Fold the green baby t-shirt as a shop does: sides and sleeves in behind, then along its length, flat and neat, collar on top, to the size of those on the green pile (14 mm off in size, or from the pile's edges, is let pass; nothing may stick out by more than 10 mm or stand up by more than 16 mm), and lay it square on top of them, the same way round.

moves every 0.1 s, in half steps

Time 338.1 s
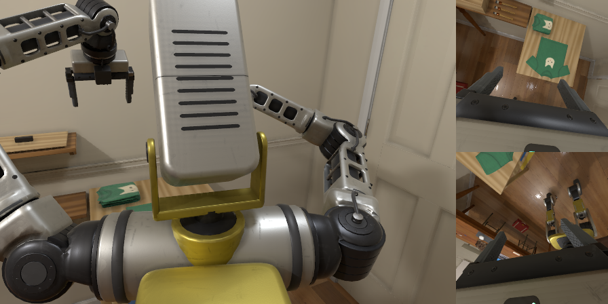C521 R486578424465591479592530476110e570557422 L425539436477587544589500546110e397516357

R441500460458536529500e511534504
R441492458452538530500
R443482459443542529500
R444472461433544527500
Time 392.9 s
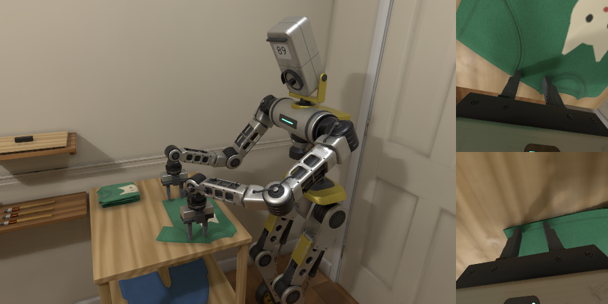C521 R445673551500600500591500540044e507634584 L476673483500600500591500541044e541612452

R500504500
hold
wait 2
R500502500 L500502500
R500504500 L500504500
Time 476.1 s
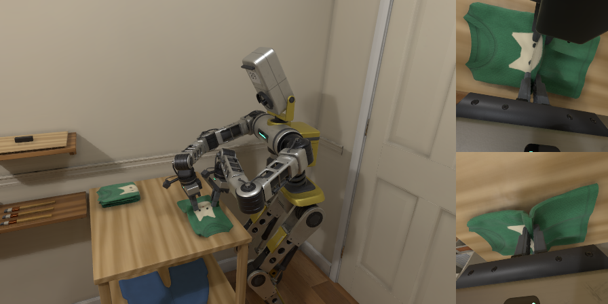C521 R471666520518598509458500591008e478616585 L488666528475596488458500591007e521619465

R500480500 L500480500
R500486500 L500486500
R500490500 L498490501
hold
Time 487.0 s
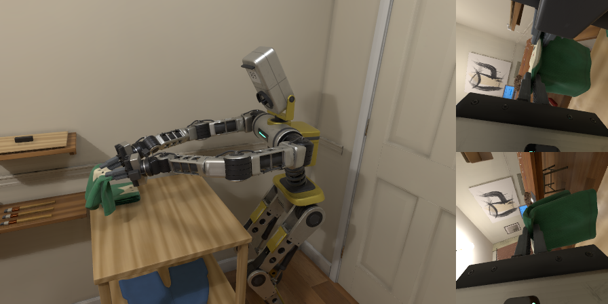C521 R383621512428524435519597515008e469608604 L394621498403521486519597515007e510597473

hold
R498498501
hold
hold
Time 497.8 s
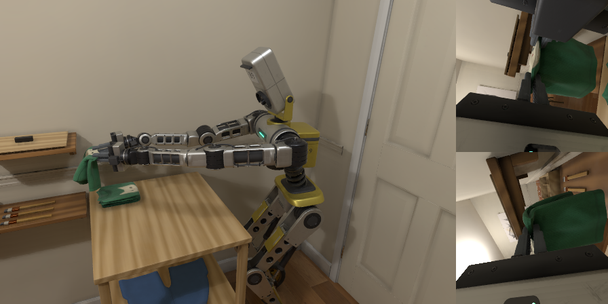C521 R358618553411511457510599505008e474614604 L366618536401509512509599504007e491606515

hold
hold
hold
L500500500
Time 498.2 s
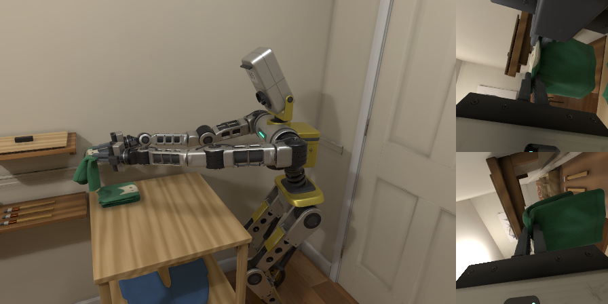C521 R358618553411511457510599505008e474614604 L366618536401509512509599504007e491606515

hold
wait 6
R500502500 L500500500
R500512500e499514503 L500510500e500508500
R500528500e499530503 L500528500e500526500
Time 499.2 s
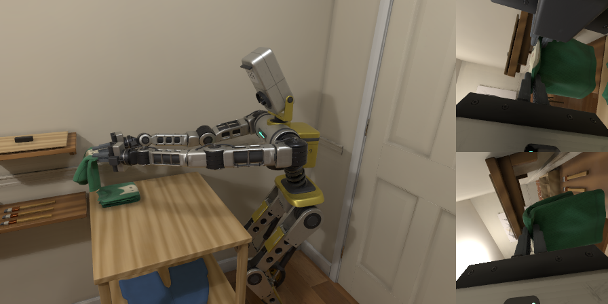C521 R358619553411511457510599505008e474616604 L366619536401509512509599504007e491607515

R498542501e500542500 L500544500e500542500
R500548500e500546500 L500550500e501548502
R500548500e500544500 L500548500e501548502
R498540501e500542500 L500538500e500542500
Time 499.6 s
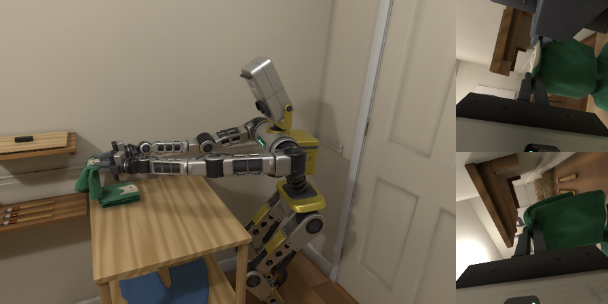C521 R358628553411511457510599505008e474625604 L366628536401509512509599504007e491617515

R500524500e500532500 L500524500e499528498
Le499510498
hold
hold
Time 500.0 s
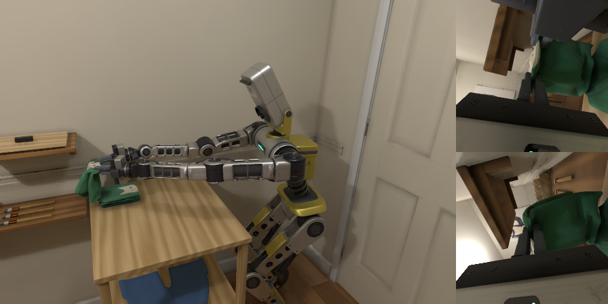C521 R358632553411511457510599505008e474629604 L366632536401509512509599504007e491620515

hold
hold
hold
hold
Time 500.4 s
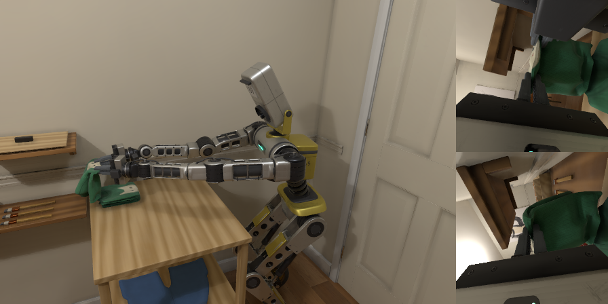C521 R358632553411511457510599505008e474629604 L366632536401509512509599504007e491620515

hold
hold
hold
hold
R503500501 L503498501
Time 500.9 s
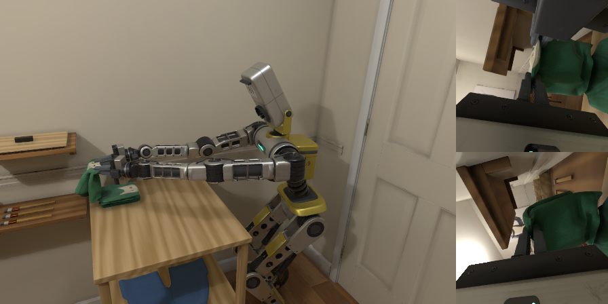C521 R358632553411511457510599505008e474629604 L366632536401509512509599504007e491620515

R507500501498500501500 L505498502500500500500
R511500504498498501500 L510496502
R513498505500498500500 L515496504501498497500
R518496505 L518496505
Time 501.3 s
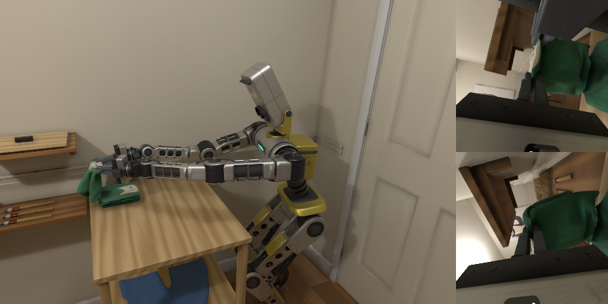C521 R360632554411510456510599504008e475636606 L368632537401509512510599505007e491618509

R520496507501498497500 L518496507
R518500507 L518498507501500497500
R517500508 L518498507501498497500
R517500508501500497500 L518500507
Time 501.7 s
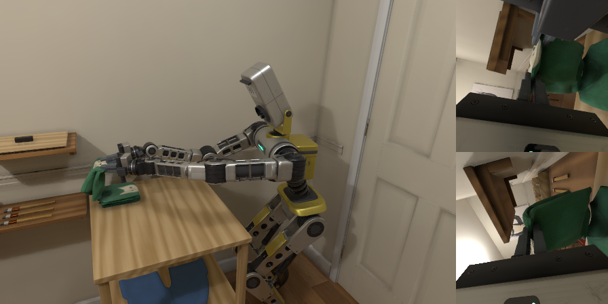C521 R365631555411512455511599505008e477643608 L372631538401511511512599506007e492616503

R517500508503498497500 L517502508501498497500
R518500507501498497500 L518500507
R518502507501498497500 L519502509501498497500
R518504507 L518502507500498496500
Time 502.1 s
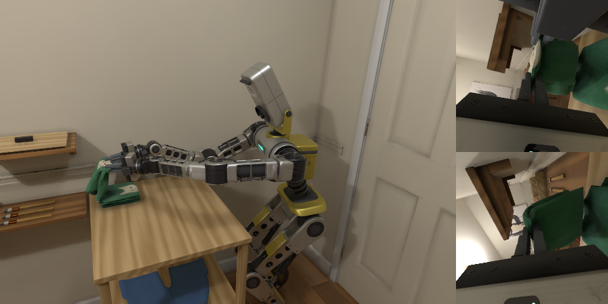C521 R369632557412515454513599506008e479648610 L377632540401513509514599507007e493614500

R516502506501500497500 L517502508
R511502506501500497500 L511502506501500497500
R506500504 L506502504
R503502501 L503500501
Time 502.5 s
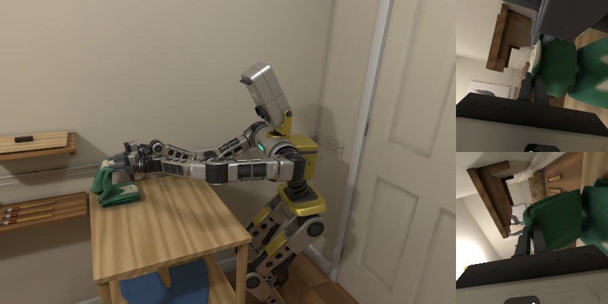C521 R371632558413516454515599507008e480650611 L379632542402515509516598508007e493613498

R502502499
hold
hold
hold
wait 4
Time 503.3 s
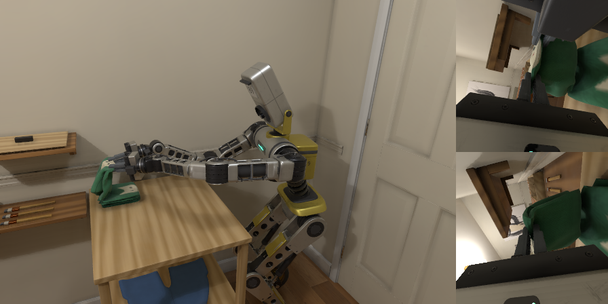C521 R372632558413516454515599507008e480651611 L379632542402515509516598508007e493613498

R500500500501498497500 L503504501500498500500
R503502501 L505506502498496501500
R506506504501496497500 L506508504499496498500
R507512506500496496500 L507510506501496497500
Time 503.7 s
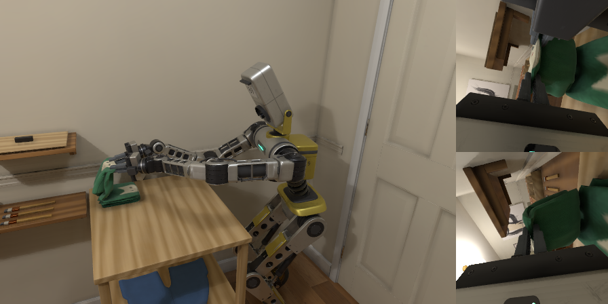C521 R372633558414518452516598508008e480651612 L380633542402516507516598508007e493614498

R509514505500496496500 L509514505501494497500
R511516504502496495500 L511516504500492496500
R511516506502496495500 L511516506500492496500
R512516508500496496500 L512516508500494496500
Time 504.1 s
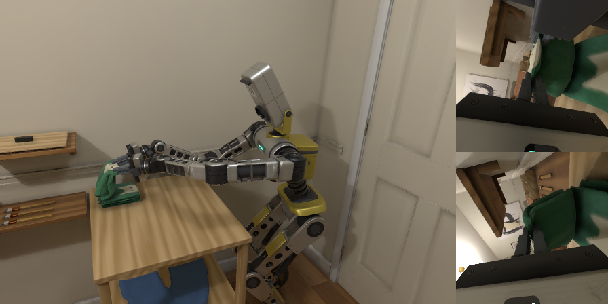C521 R375637560416522450520597510008e481653614 L383637543402519501519598510007e493614499

R511516506500494496500 L511518506499494494500
R509516507 L511516506499494494500
R509516505501496497500 L511514506498494496500
R508512503500496496500 L509512505499494498500
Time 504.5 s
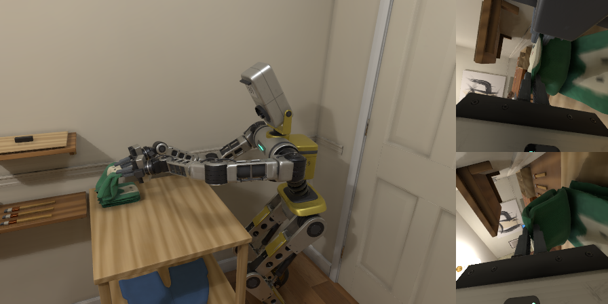C521 R377640561418524447522597511008e482656616 L385640544403522497522597510007e493615500

R505508502 L505510502501496497500
R503506503501498497500 L503506501501498497500
hold
hold
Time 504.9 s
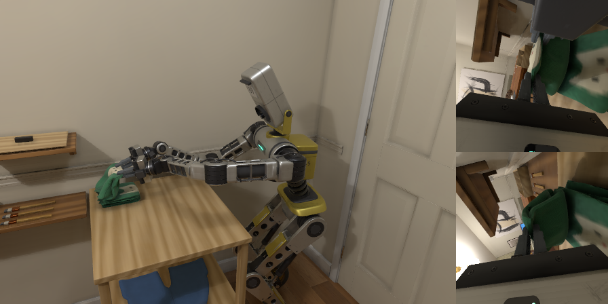C521 R378641561420526446524596511008e482656617 L386641545403524495523597511007e492615501

R500500500
hold
L502500499
R503504501500502500500 L503504501
R506510504 L505508502499500498500
R509516505502502499500 L509514505501500497500
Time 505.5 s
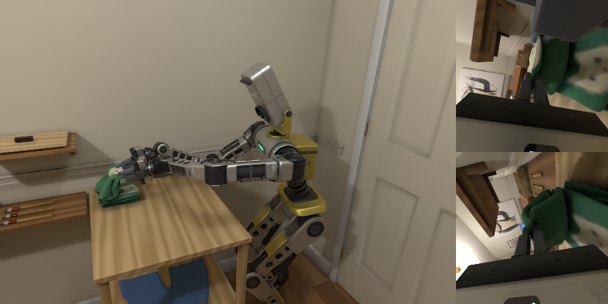C521 R378642561419526447524596511008e483657617 L386642545403524495524597511007e493616500

R512520508 L513518505501500497500
R514522507503502497500 L514522507503502497500
R515526509502502495500 L515524509503502497500
R514524507 L514524507502502495500
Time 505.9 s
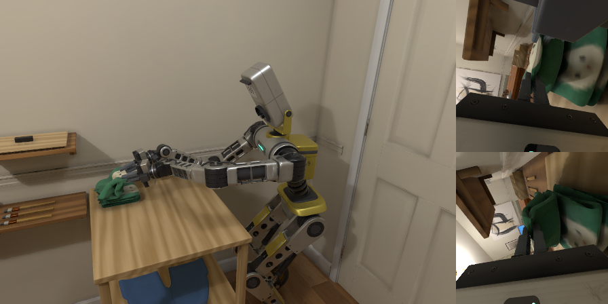C521 R382648563419529449527596513008e486661618 L390648547404527497526596513007e493618499

R514524507503502497500 L514524507
R514520507e509512511 L514522507501502497500
R513520505501500497500 L514520507
R511520506501500497500 L511520506501500497500
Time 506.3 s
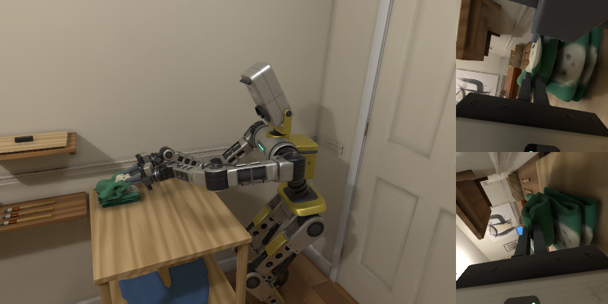C521 R385652565420531450528595514008e488664620 L393652548404529498528595513007e493620498

R511520506503502497500 L511522506503500497500
R511518506 L511518506503502497500e502500495
R511518506501500497500 L511514506
R509512505 L508512503
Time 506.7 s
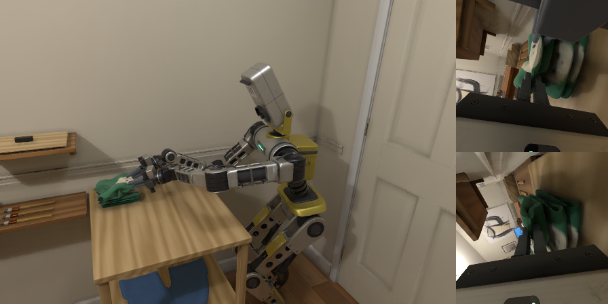C521 R387656566420533451530594515008e491667621 L395656549405531499530594514007e494621497

R505508502 L505510502
L503504501
hold
hold
hold
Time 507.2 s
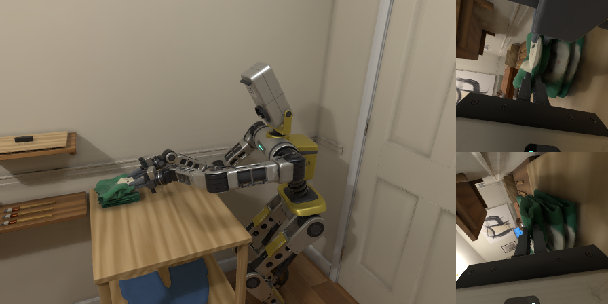C521 R388657566420534451530594515008e491668622 L396657549405531499530594514007e494622497

R501500502 L501500502501502497500
R503502503501502497500 L503502503
R506504504 L506504504501502497500
R508504503 L509506505
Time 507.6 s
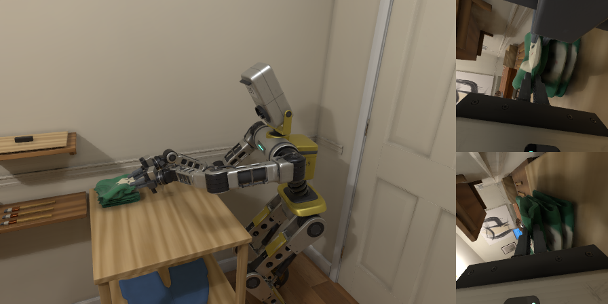C521 R388657567420535451532594515008e492668622 L396657550405532500532594515007e494621497

R511506506 L511506504
R511508506 L511506506501500497500
R511508506501498497500 L511506506
R509506505 L509506505
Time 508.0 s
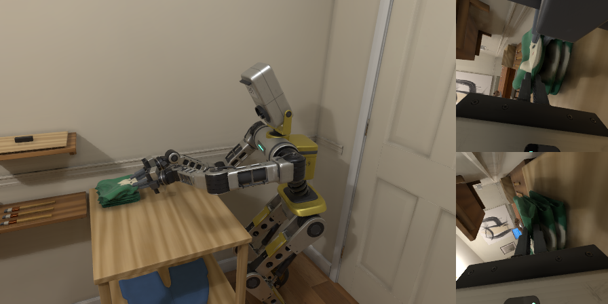C521 R391659568420536451532593515008e493670623 L399659551406533501533593515007e494622496

R506504504 L508506503
R505502502 L505504502
hold
hold
hold
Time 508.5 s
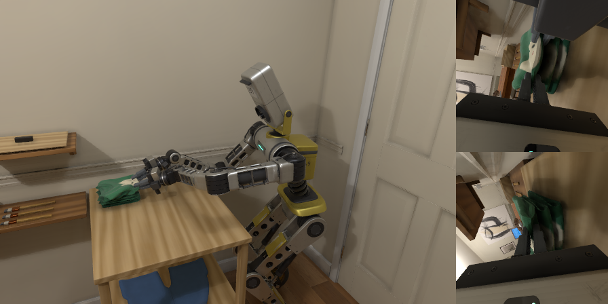C521 R392659569421536451532593516008e494671624 L400659552406533501533593515007e494622496

R500502500 L501500502500498500500
R503502501500498500500 L503500501500496500500
R505502502 L505500502499496498500
R506500504497496499500 L508500503497496499500
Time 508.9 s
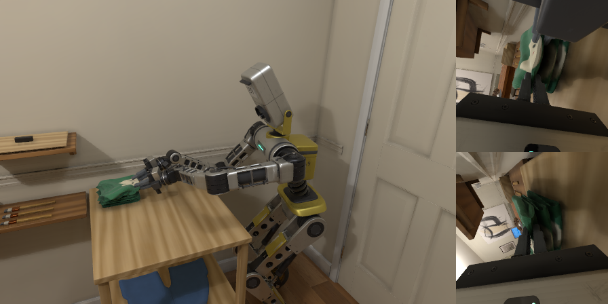C521 R392660569421536450532593516008e495671624 L400660552406533498533593516007e494623497

R506500504497494499500 L506500504497494499500
R506500504497494499500 L506502504497494499500
R506500504 L508502503497494499500
R506500504499496498500 L507502501499494498500
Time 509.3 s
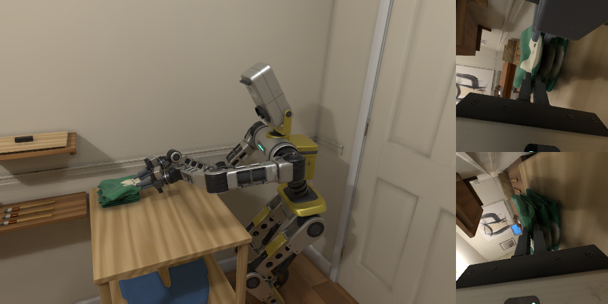C521 R394660570423535446532593515008e495672627 L402660553406534493532593515007e493623499

R505502502499496498500 L505502502499496498500
hold
L503500501
L502500499500498500500
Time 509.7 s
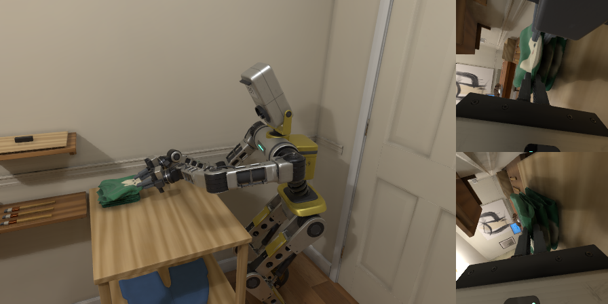C521 R395660570424536445533593516008e495672627 L403660553406534491533593516007e493623500

L500500500
hold
hold
hold
Re504500494
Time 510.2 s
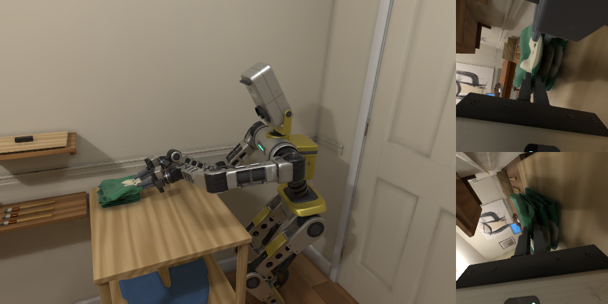C521 R395660570424536445533593516008e495672627 L403660553406534491532593516007e493623500

Re508502483
hold
hold
hold
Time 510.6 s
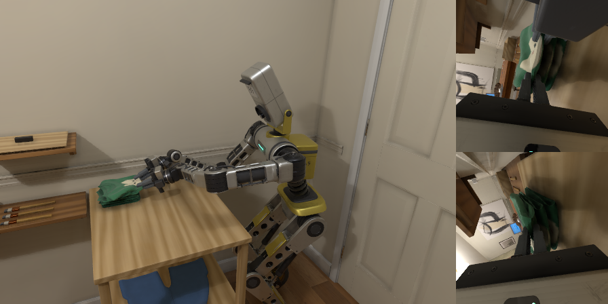C521 R395660570424536445533593516008e496672625 L403660553406534491532593516007e493623500

hold
hold
R501498502501500497500 L500498500502502495500
R501496502505500491500 L499498498504504489500
R500496500509502485500 L499498498508504483500
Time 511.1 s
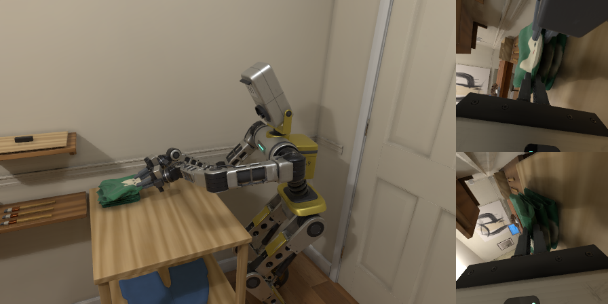C521 R395659570426540446537591518008e495671625 L403660553408539493538591518007e493622499

R499498498511502480500 L500498500511502480500
R500498500512502477500 L499496498512502477500
R500496500514502477500 L499496498512502477500
R499496498512500477500 L500496500512502477500
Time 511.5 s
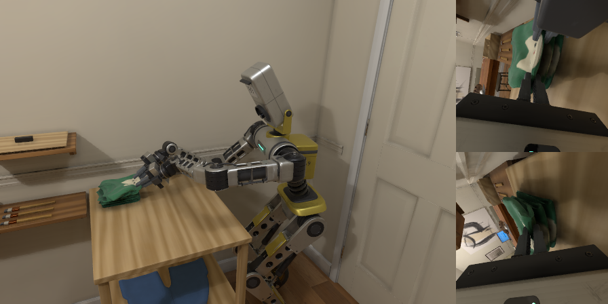C521 R394659570433557452552582525008e489665623 L403659553416554499552582525006e493619498

R499496498510500478500 L500498500512502477500e498482501
R500498500512500477500 L499498498512500477500
R500498500512500477500 L500498500512500477500
R500496500512500477500 L498496501512500477500
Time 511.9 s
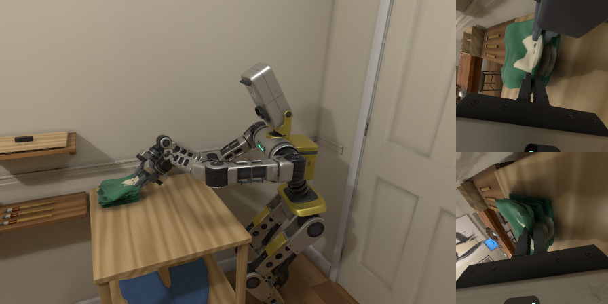C521 R394658570444571457565569531008e482657620 L402658553426568505565569531006e493616498

R500498500512500477500 L500498500512500477500
R499498498509500481500 L500500500511500480500
R499498498508500483500 L500500500508500483500
R500498500506500489500 L501500502505500487500
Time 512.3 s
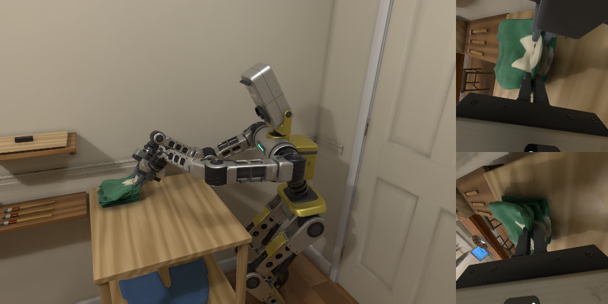C521 R394658570455581463574557536008e477648616 L402658553437577509574557536006e492615501

R501500502505500491500 L500500500505500491500
L500500500
hold
hold
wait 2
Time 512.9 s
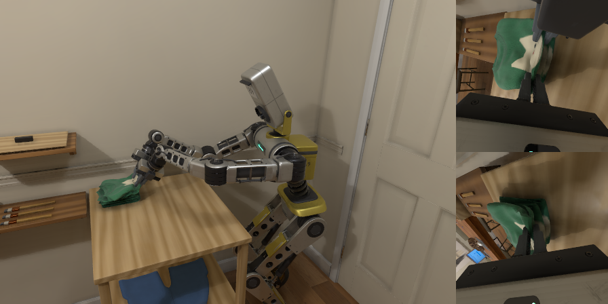C521 R394658570458583464575555537008e476645616 L402658553439578511576554536006e492615502

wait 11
R500498500e503498501 Le500494500
R500494500e503492501 L500494500e500488500
R500486500e501484502 L500484500e500482500
R500474500e500474500 L501474502e500474500
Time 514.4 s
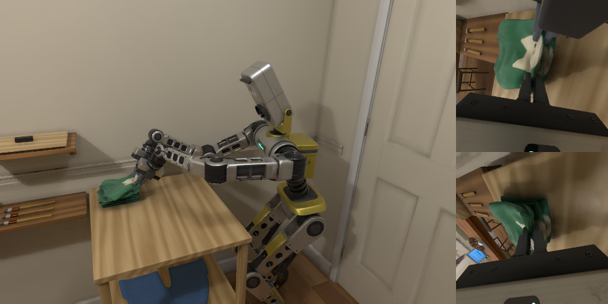C521 R394656570457583464575555536008e477644616 L402656553439578511576554536006e492613502

R500462500e500466500 L501464502e500466500
R500454500e499460498 L500454500e500460500
R500454500e499460498 L500454500e500460500
R500462500e500464500 L500462500e500464500
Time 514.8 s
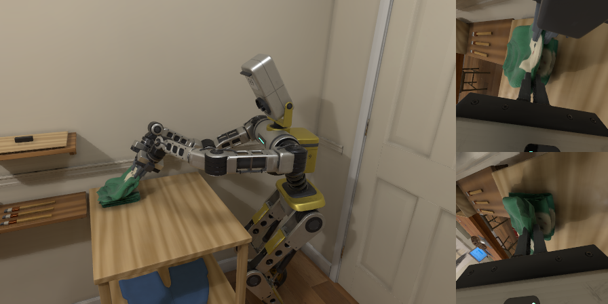C521 R394648570457583464575555536008e476635615 L402648553438578511576554536006e492605502

R500466500e501466502 L500466500e500466500
R500466500e501466502 L500466500e500466500
R500466500e500466500 L502464499e500466500
R500470500e503468501 L502468499e500468500
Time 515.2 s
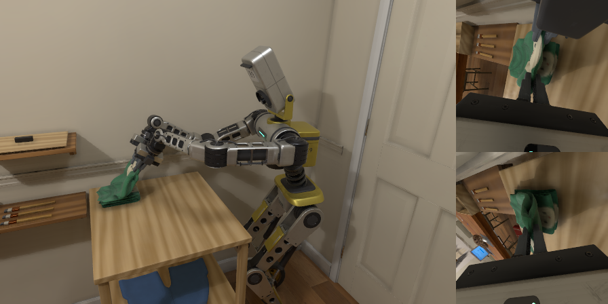C521 R394639570457583464575555536008e476627616 L402639553439578511576554536006e492597502

R500466500e502464499 L500466500e500464500
R500460500e500460500 L500460500e500460500
R500460500e500462500 L500460500e500460500
R500464500e500464500 L500464500e500464500
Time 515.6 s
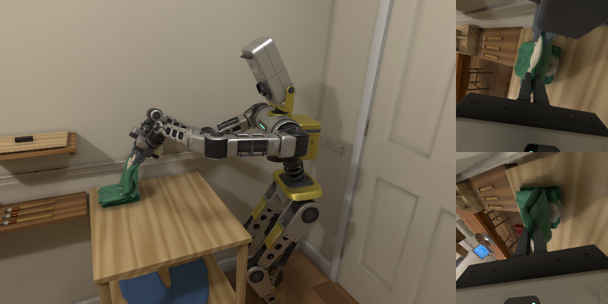C521 R394632570457583464575555536008e476619616 L402632553439578511576554536006e492589501

R500466500e501466502 L500466500e500466500
R500466500e501466502 L500466500e500466500
R500464500e500466500 L500464500e500464500
R500466500e502466499 L500466500e500466500
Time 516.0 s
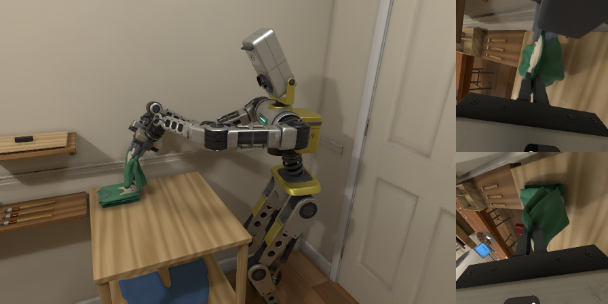C521 R394624570457583464575555536008e476611616 L402624553439578511576554536006e492581502

R500464500e502464499 L500464500e500464500
R500464500e501462502 L500464500e500462500
R500462500e501462502 L500462500e500460500
R500462500e500464500 L500464500e500462500
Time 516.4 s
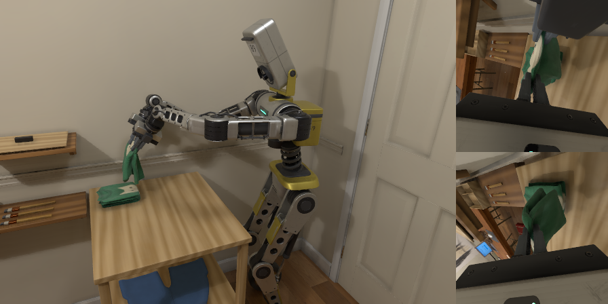C521 R394615570457583464575555536008e476603616 L402615553439578511576554536006e492573502

R500468500e502468499 L500468500e500468500
R500480500e504474500 L500478500e500474500
R500492500e504486500 Le500484500
Re501496502
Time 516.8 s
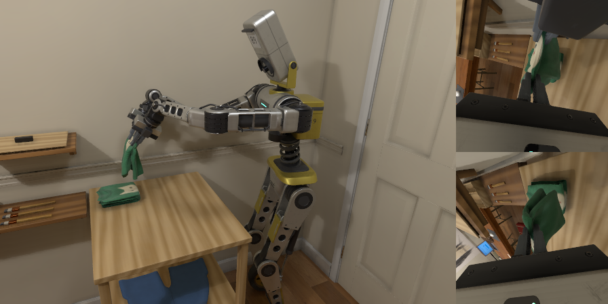C521 R394610570457583464575555536008e477598616 L402610553439578511576555536006e492567502

hold
hold
hold
R500498500
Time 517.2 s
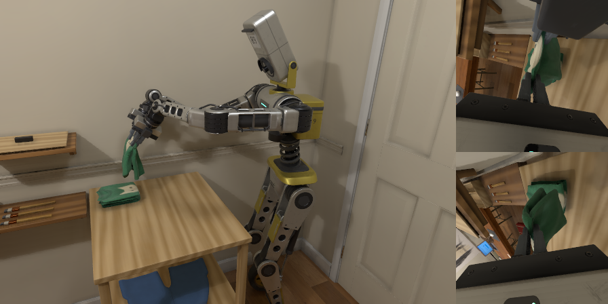C521 R394611570457583464575555536008e477598616 L402611553439578511576554536006e492567502

hold
hold
hold
hold
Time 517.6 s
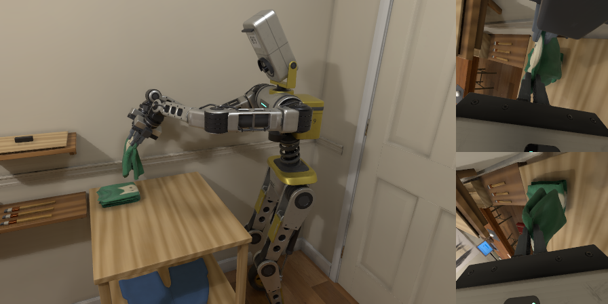C521 R394610570457583464575555536008e477598616 L402611553439578511576554536006e492567502

hold
hold
hold
hold
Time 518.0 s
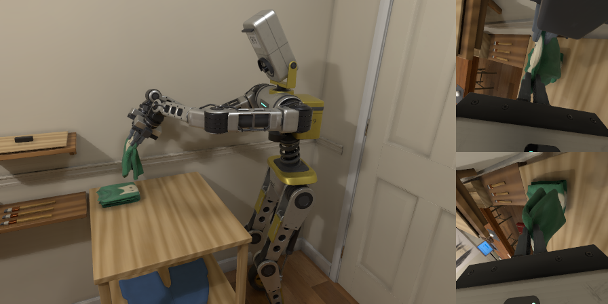C521 R394610570457583464575555536008e477598616 L402611553439578511576554536006e492567502

hold
hold
hold
R504500498 L504500498499500498500
R507502495501502497500 L509502496
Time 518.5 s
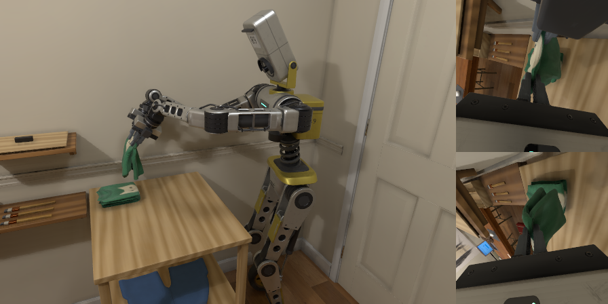C521 R394610570457583464575555536008e477598616 L402611553439578511576554536006e492567501

R511504491 L513502490500500496500
R518504486502500495500 L518504486502500495500
R524506481503498492500 L523506482503500492500
R527508477503500492500 L528510479502500490500
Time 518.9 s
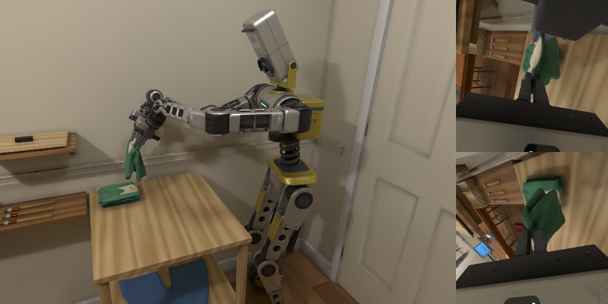C521 R398611567461585465578551537008e477598614 L406611550442581511578551537006e493567497

R531510476503500492500 L533510475502500490500
R535510474504500489500 L536510473504500489500
R537510471503498488500 L536510472504498489500
R539510470503498488500 L537512471503498488500
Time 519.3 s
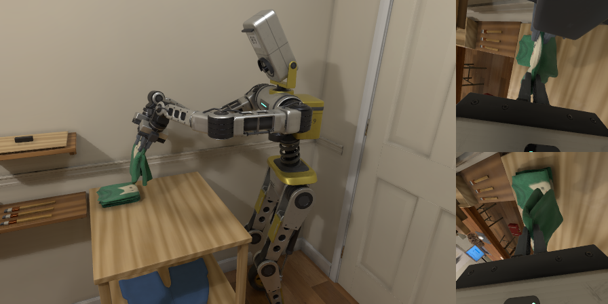C521 R406614561467589467581544538008e479599610 L414614544448584513581544538006e496568489

R539512470503500488500 L539512470503500488500
R539512470504500489500 L541512469503500488500
R539512470504498489500 L539512470505500487500
R538512473503500488500 L537512471505500487500
